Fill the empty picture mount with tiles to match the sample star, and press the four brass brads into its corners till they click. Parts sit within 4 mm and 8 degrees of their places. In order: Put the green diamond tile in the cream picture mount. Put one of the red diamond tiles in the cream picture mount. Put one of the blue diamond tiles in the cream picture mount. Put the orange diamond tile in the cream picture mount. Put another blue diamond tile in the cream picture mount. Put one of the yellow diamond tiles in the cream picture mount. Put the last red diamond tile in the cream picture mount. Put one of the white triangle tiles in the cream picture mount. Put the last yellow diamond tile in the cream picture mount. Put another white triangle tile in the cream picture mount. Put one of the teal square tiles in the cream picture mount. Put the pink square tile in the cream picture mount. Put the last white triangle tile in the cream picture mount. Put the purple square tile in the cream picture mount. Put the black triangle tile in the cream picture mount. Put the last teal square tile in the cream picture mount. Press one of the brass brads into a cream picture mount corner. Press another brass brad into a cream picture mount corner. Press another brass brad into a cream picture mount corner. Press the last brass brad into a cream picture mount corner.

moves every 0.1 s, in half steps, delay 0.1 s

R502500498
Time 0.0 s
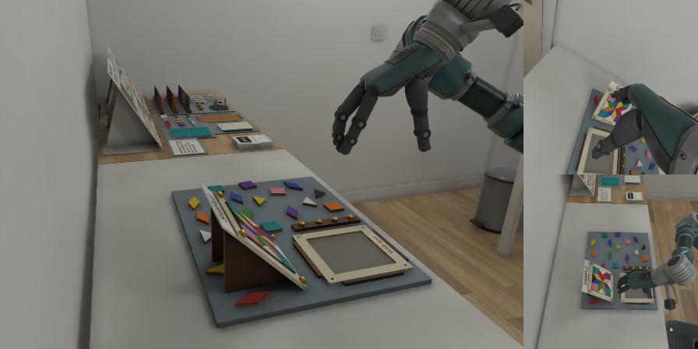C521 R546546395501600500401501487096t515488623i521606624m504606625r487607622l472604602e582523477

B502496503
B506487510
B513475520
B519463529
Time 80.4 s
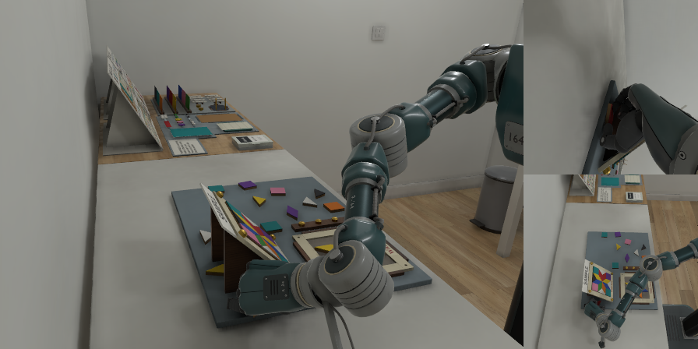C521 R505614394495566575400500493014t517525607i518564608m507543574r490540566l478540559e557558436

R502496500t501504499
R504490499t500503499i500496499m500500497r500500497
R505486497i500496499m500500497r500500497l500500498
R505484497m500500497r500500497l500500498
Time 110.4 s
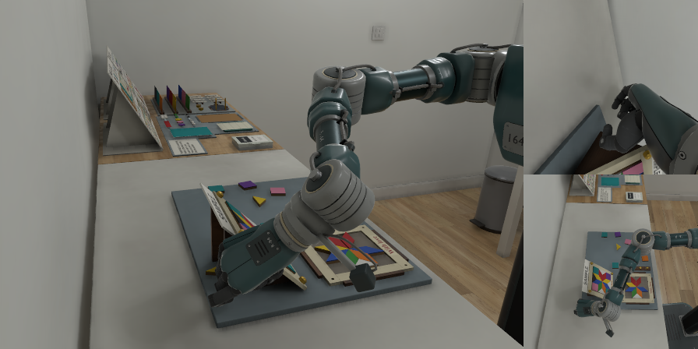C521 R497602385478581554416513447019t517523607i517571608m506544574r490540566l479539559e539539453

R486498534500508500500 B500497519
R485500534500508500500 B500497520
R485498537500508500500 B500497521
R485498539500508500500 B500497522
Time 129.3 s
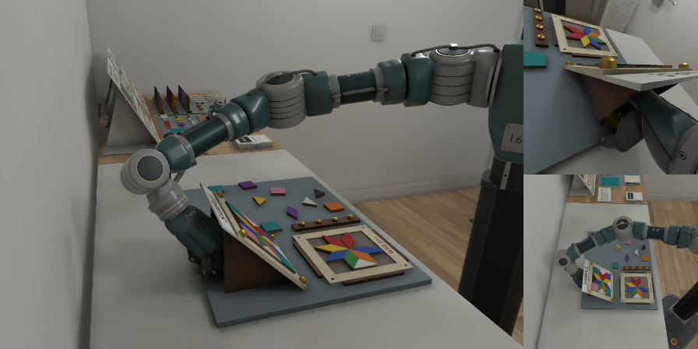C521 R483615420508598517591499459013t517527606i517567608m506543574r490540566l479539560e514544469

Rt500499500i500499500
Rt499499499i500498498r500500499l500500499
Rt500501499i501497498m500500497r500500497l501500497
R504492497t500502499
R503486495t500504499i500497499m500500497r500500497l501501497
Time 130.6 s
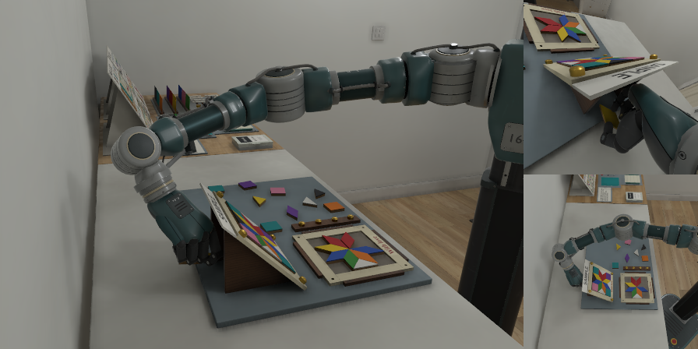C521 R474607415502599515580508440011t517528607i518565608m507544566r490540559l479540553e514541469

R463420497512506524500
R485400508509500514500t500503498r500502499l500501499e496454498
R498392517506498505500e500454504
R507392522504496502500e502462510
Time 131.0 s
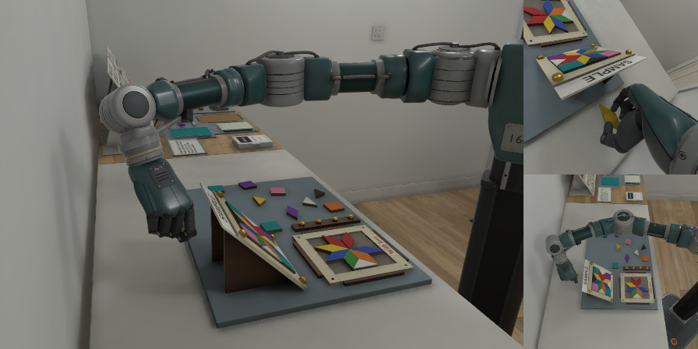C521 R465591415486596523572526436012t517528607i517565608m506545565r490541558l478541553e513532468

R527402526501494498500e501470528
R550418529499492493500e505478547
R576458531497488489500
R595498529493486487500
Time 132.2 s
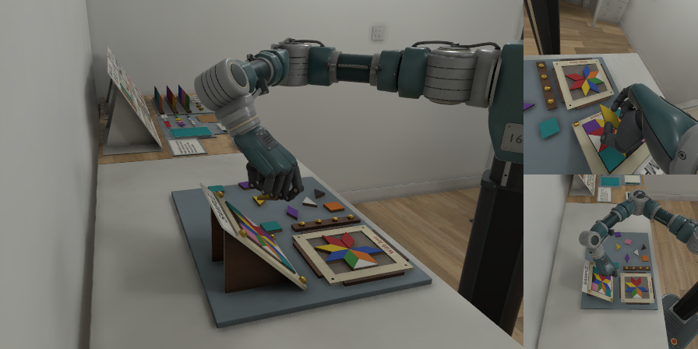C521 R511585431498599516587510451012t518528607i517565608m506545565r490543557l478542552e521531506

R594554522497492492500
R593554524497492492500
R593554524498492490500
R593550524500492491500
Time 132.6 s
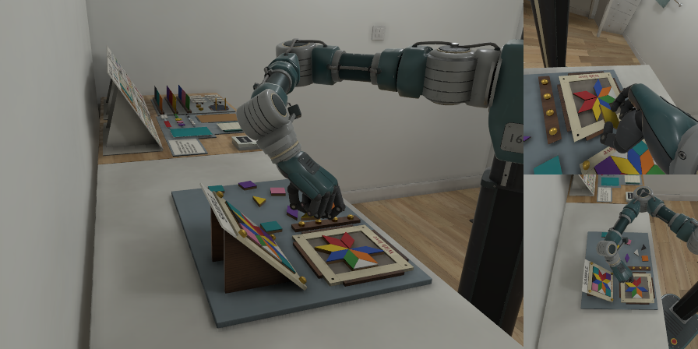C521 R531596436502599516590505457012t518528607i517565608m506545565r490543557l478542552e524531512

R591546525501494494500
R585542524501494494500
R563530517500498496500
R541518512500504500500
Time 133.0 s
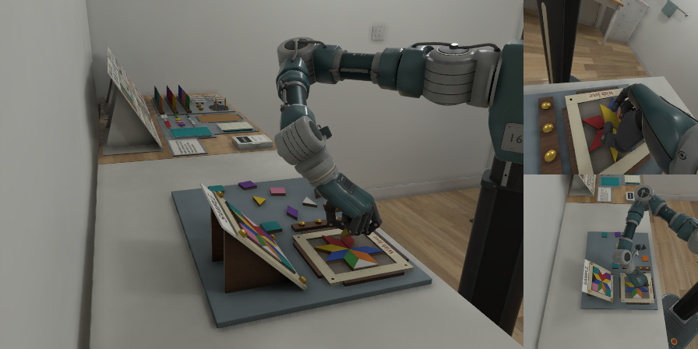C521 R551607441507598516592500462012t518528607i517565608m506545565r490543557l478542552e525531514

R520508506
hold
hold
hold
hold
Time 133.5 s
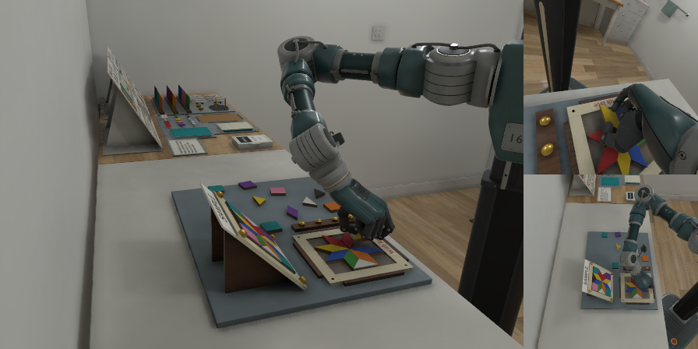C521 R556610442507598516592500460012t518528607i517565608m506545565r490543557l478542552e526531515

hold
R500500500
hold
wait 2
R502504496512494495500
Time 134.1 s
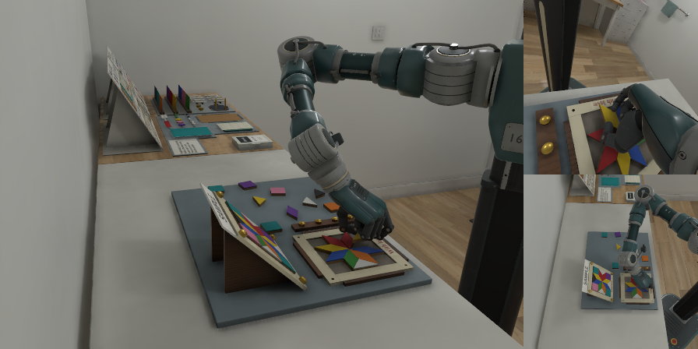C521 R556610442507598516592500460012t518528607i517565608m506545565r490543557l478542552e526531515

R498510495521490491500
R497512494515492492500
R501510498
R504506502
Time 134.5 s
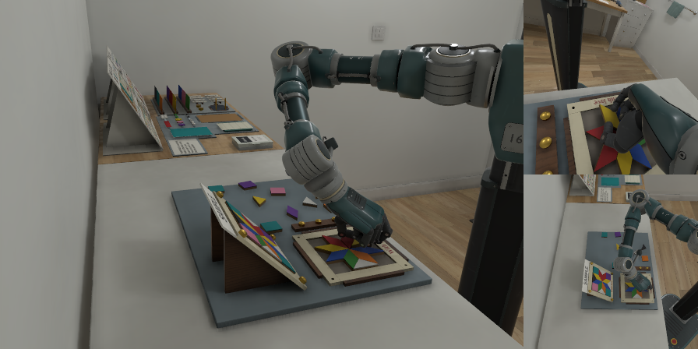C521 R555611442511596526594499465012t518528607i517565608m506545565r490543557l478542552e522533508

R502502501
R497502496
R495500493
hold
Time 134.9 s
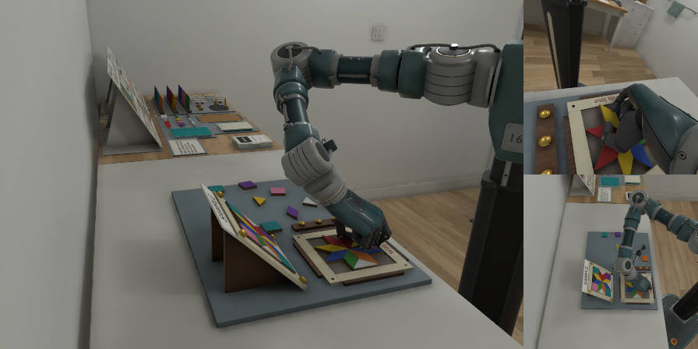C521 R555612442511596526594499465012t518528607i517565608m506545565r490543557l478542552e522534507

R501500498
hold
R504502502
hold
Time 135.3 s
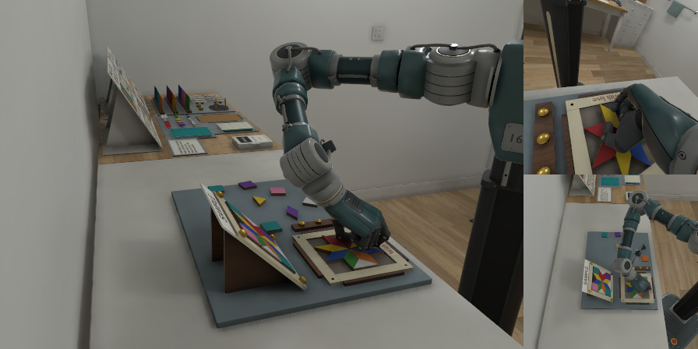C521 R554613441511596526594499465012t518528607i517565608m506545565r490543557l478542552e521534507

R502502501
hold
hold
R504492502
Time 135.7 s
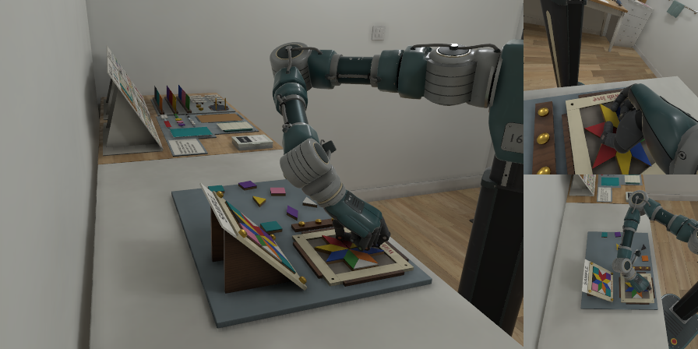C521 R554613441511596527594499465012t518528606i517565608m506545565r490543557l478542552e521534507

R505486503
R509484505
R510486507
hold
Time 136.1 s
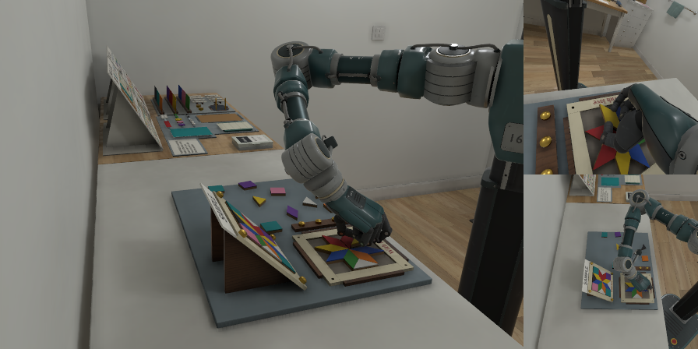C521 R555610442511596526594499465012t518528606i517565608m506545565r490543557l478542552e522534508

hold
hold
R504498500501502503500
R504498502498504508500
R504500502496504512500
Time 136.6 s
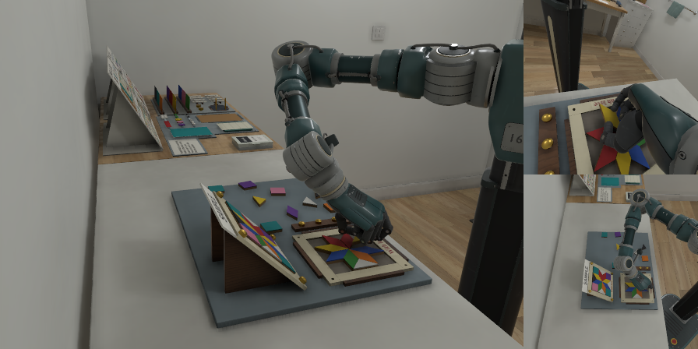C521 R555610442511596527593500464012t518528606i517565608m506545565r490543557l478542552e522533509

R504500500495504513500
R504500500496504512500
R504500502498504508500
hold
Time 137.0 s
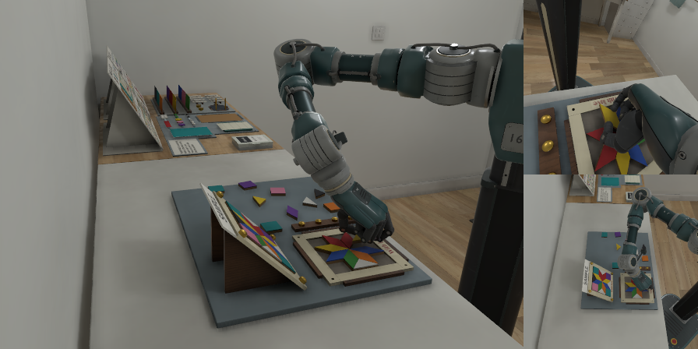C521 R555610442504597524592506462012t518528606i517565608m506545565r490543557l478542552e524532512

R503500499499500502500
R503500499
hold
hold
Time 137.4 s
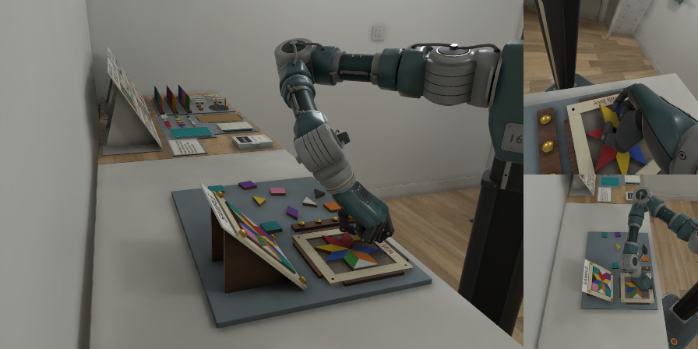C521 R555610442501597523592508461012t518528606i517565608m506545565r490543557l478542552e524532512

hold
R502502501
R502506501
R502508501
R503508499
R501506498
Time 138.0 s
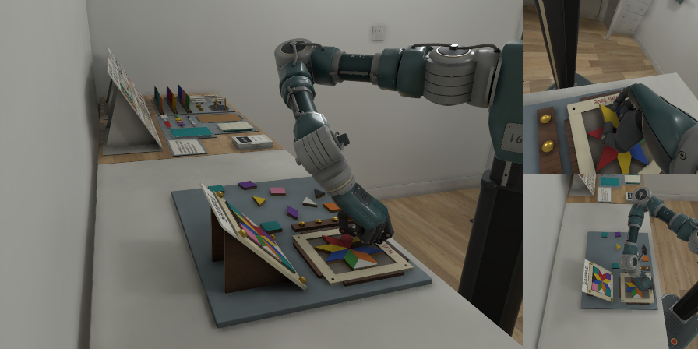C521 R555611442501597523592508461012t518528606i517565608m506545565r490543557l478542552e524532512

hold
R497500496
R496500495
R497500496
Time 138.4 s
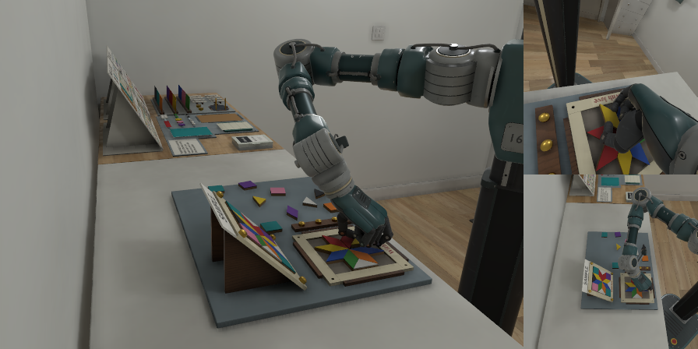C521 R554612442501597523592508461012t518528606i517565608m506545565r490543557l478542552e523532511

hold
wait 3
Rt499501499i500497499
Rt501500500i500499500
Rt500499500i500501500
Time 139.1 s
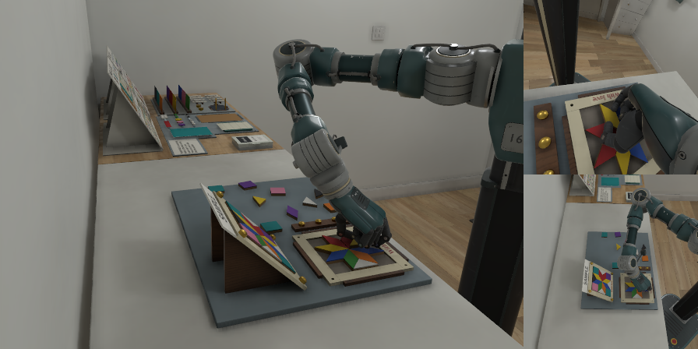C521 R554612441501597523592508461012t518528606i517565608m506545565r490543557l478542552e523533511

Rt500498500i500502500
Rt500497500i500503500
Rt499496500i499505500m500500502r500499502l500499501
Rm500499505r500500503
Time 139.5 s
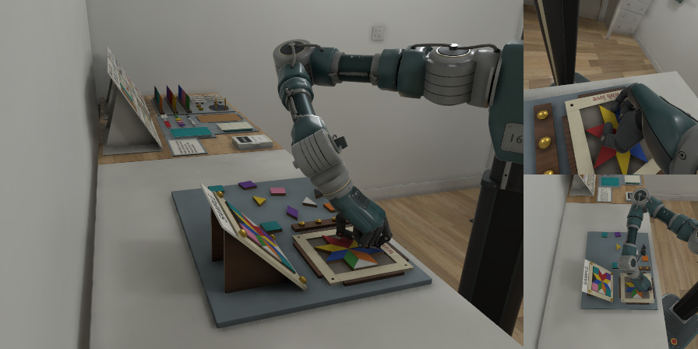C521 R554612441501597523592508461014t518527606i517567608m506545565r490543557l478542552e523533511

Rm500500506r500498505l501498503
Rm500500506r500500504l501498504
Rm500500504r500501503l501498503
Rr500500502l501499503
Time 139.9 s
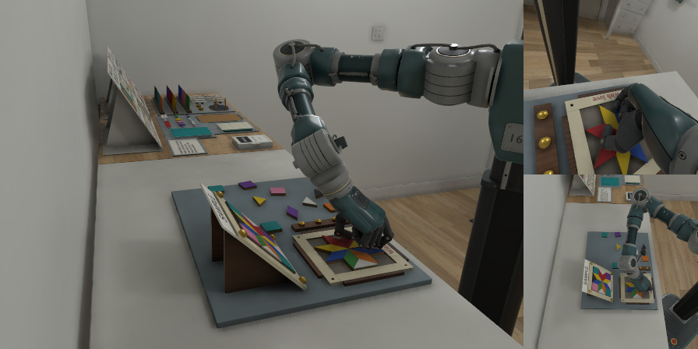C521 R554612441501597523592508461019t517523606i517571608m506544570r490541561l478540554e523533511

R503494499m500500501r500500502l500500502
R503490499
R504488502m500500501r500499501l500500501
R490484497501498503500r500499501l500500501
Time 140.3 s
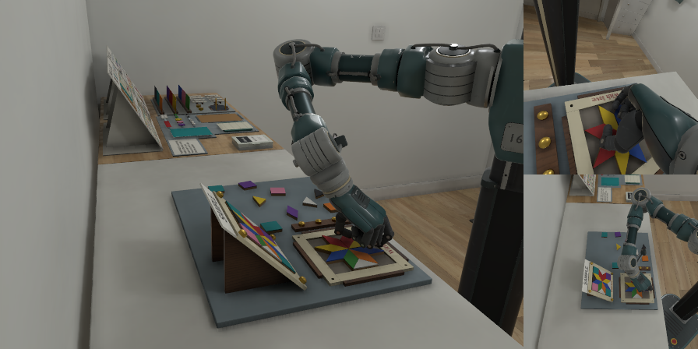C521 R554611441501597523592508461019t517523606i517571608m506544574r490542564l479539558e523532511

R469476486503496506500
R444470473502494510500r500499501l500501501
R425466463497494510500
R415458460490492506500
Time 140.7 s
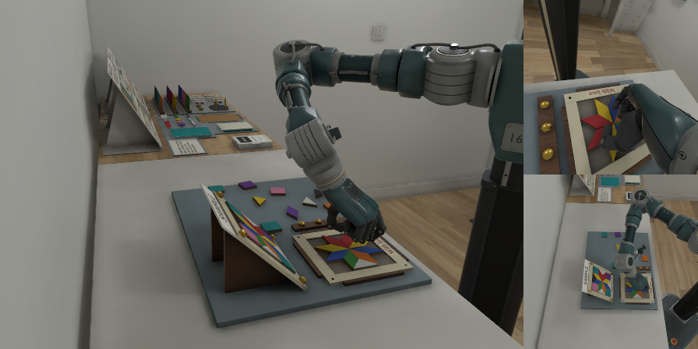C521 R547606438496597524592513463019t517523606i517571608m506544574r490541566l478539559e522533509

R414448466485490503500
R417440473484486505500
R419434478487482507500
R421432479491480509500
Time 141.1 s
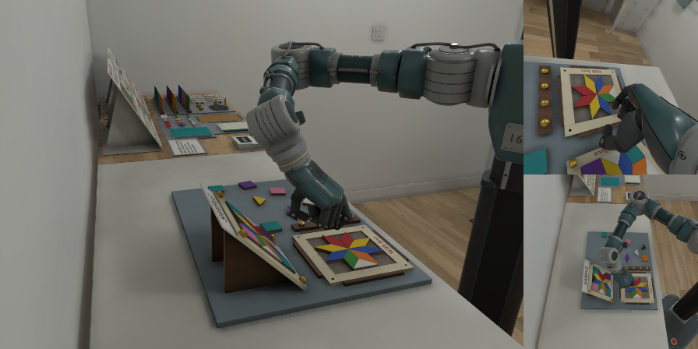C521 R527596430492599514594512469019t517523606i517571608m506544574r490540566l478539560e521532506

R421432479491480509500
R419434478493480510500
R417438477494480511500
R413446472496480512500
